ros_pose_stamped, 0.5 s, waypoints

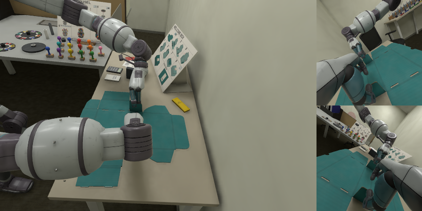R 837 -222 821, 0 21 -98, -3 98 21, 20, tips 24 31 129, 25 89 135, 8 55 93. L 834 -26 821, 2 -21 -98, -3 98 -21, 20, tips 23 -31 130, 25 -88 134, 9 -54 91. Base. Camera 872 -648 1384, 9 74 -67, 99 -2 11
right_pose: {position: {x: 0.8373, y: -0.2219, z: 0.8212}, orientation: {x: 0.013, y: -0.994, z: -0.107, w: 0.001}}
right_gripper: {position: 0.0199}
right_thumb: {thumb_x: 0.0239, thumb_y: 0.0314, thumb_z: 0.1294}
right_index: {index_x: 0.0249, index_y: 0.0888, index_z: 0.1350}
right_middle: {middle_x: 0.0082, middle_y: 0.0545, middle_z: 0.0929}
left_pose: {position: {x: 0.8339, y: -0.0263, z: 0.8214}, orientation: {x: -0.017, y: 0.994, z: -0.104, w: 0.006}}
left_gripper: {position: 0.0196}
left_thumb: {thumb_x: 0.0235, thumb_y: -0.0310, thumb_z: 0.1296}
left_index: {index_x: 0.0251, index_y: -0.0876, index_z: 0.1342}
left_middle: {middle_x: 0.0085, middle_y: -0.0544, middle_z: 0.0905}
base: {forward: 0.0000, left: 0.0000, turn_left: 0.000}

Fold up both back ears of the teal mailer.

right_pose: {position: {x: 0.8368, y: -0.1743, z: 0.7912}, orientation: {x: 0.013, y: -0.978, z: -0.210, w: 0.005}}
right_gripper: {position: 0.0127}
right_thumb: {thumb_x: 0.0247, thumb_y: 0.0347, thumb_z: 0.1321}
right_index: {index_x: 0.0263, index_y: 0.0817, index_z: 0.1336}
right_middle: {middle_x: 0.0082, middle_y: 0.0544, middle_z: 0.0873}
left_pose: {position: {x: 0.8354, y: -0.0737, z: 0.7911}, orientation: {x: -0.017, y: 0.978, z: -0.208, w: 0.001}}
left_gripper: {position: 0.0150}
left_thumb: {thumb_x: 0.0245, thumb_y: -0.0340, thumb_z: 0.1322}
left_index: {index_x: 0.0254, index_y: -0.0823, index_z: 0.1338}
left_middle: {middle_x: 0.0085, middle_y: -0.0544, middle_z: 0.0854}
base: {forward: 0.0001, left: 0.0002, turn_left: 0.000}
